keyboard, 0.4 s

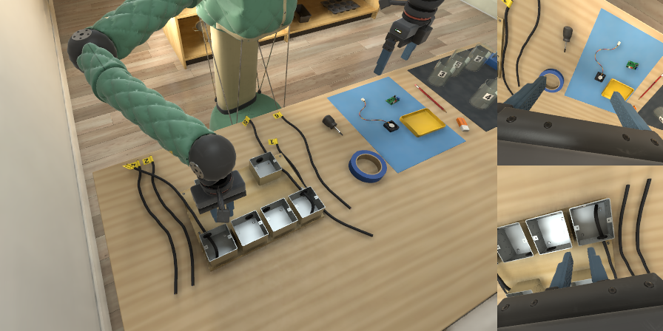R -50 628 293, 4 100 -9, -90 0 -43, 26. L 409 457 675, 0 100 0, 81 0 59, 110. Camera 1539, 2 82 57, 100 -2 0

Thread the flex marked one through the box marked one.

R> d89 w5 k2 q7 l1 L> f1 s1
